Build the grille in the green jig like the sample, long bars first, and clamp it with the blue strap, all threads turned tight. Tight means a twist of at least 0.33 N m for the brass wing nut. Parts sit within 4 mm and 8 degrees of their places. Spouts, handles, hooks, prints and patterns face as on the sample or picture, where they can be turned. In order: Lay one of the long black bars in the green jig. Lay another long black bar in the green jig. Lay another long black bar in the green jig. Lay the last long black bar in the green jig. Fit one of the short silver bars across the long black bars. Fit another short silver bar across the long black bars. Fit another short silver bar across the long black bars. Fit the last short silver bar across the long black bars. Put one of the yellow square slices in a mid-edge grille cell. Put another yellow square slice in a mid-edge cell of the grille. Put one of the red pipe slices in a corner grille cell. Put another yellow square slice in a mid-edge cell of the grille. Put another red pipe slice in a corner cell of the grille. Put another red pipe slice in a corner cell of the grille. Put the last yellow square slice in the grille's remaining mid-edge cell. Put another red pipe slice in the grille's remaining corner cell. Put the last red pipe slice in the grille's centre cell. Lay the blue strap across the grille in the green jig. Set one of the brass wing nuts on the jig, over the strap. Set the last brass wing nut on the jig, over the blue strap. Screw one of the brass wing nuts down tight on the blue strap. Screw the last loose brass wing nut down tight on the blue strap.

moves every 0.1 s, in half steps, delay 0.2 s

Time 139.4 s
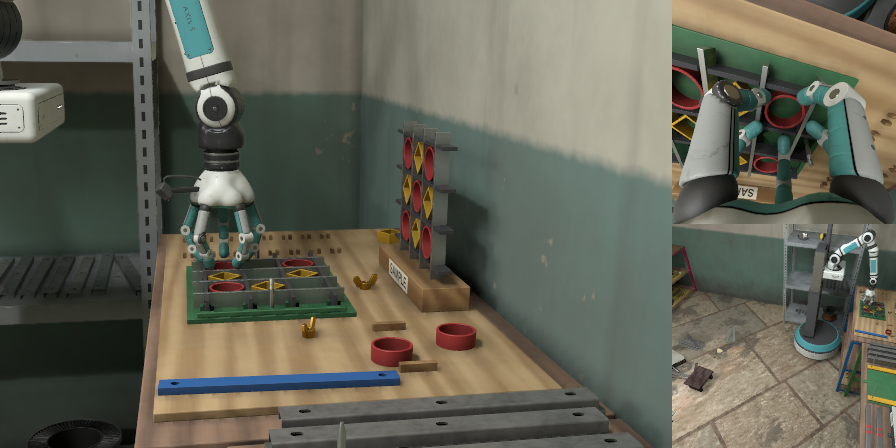C513 R453591593501600500549500587059t500462646i536488646m523531646r478530646l465489646e414434596

R553462552500486500500r496505500
R569472568500482500500
R574482573500482500500l498499500
R573488575500482500500
R575490575500482500500
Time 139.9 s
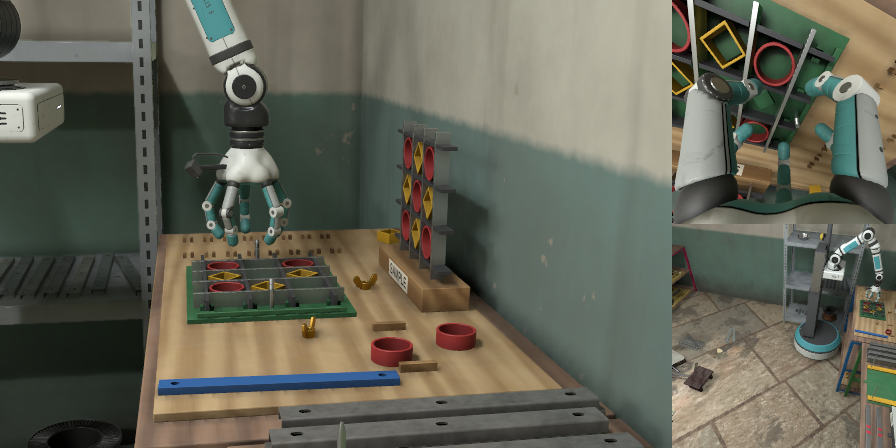C513 R465583604501600500540500592087t500448646i549484646m530542646r470541646l451484646e412432602

R575494575501482498500
R576496574503482499500
R576498574503480499500
R576500574501480498500
R574502573500482500500
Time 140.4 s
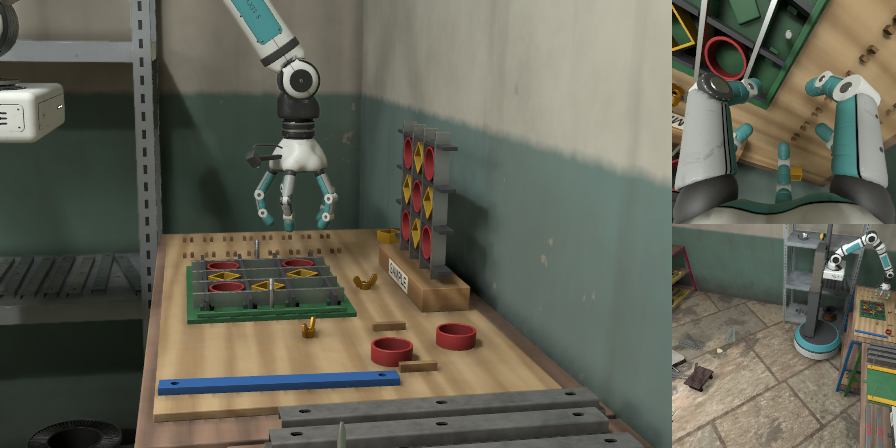C513 R486581625500600500524500597087t500448646i549484646m531542646r469542646l451484646e419440612

R574504573500482500500
R576506574501482498500
R574510573501482498500
R572514572501482498500
R568518566501484498500
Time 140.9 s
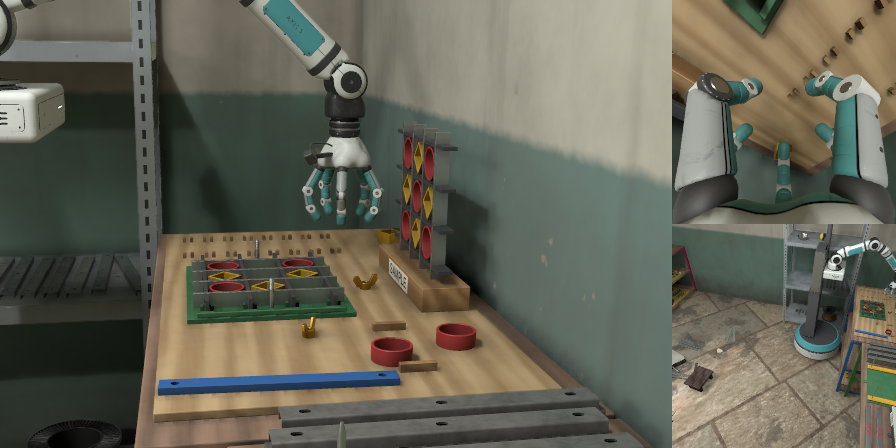C513 R507583646500600499506501600087t500448646i549484646m531542646r469542646l451484646e428456622

R555522553501486498500
R538524536501490498500
R520518518
R507510503
R501502498
